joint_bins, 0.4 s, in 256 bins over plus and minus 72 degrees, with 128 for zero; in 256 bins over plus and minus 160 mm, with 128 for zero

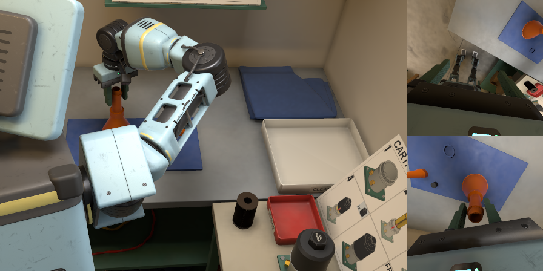R joints -46 126 58 92 103 -76 -163, 524 -365 161, 0 1 -100, -28 96 1, 40. L joints 127 3 -67 94 -72 112 -83, 364 -39 381, 0 0 -100, 0 -100 0, 110. Torso joints 449. Base. Camera -547 -108 1129, 63 -32 -71, -37 -93 9

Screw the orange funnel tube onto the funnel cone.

128 128 128 128 128 128 126 45 128 128 128 128 128 128 128 255 128 128 128 128
